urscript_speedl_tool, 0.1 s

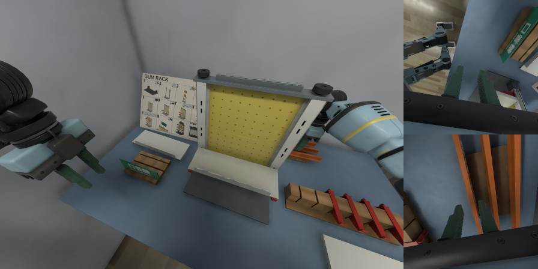R 420 438 394, -2 100 -6, 32 6 95, 28. L -252 281 158, 21 97 -8, 22 3 98, 28. Base. Head 0 43. Camera 523, 0 69 73, 100 0 0

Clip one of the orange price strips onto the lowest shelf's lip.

speedl(in_tool([-0.055, -0.009, 0.057, 0.00, 0.00, 0.00]), a=5) # right
rq_move(190) # right
speedl(in_tool([0.000, 0.000, 0.000, 0.00, 0.00, 0.00]), a=5) # left
rq_move(191) # left
set_base([0.000, 0.000, 0.00])
set_head([0.00, 0.00])
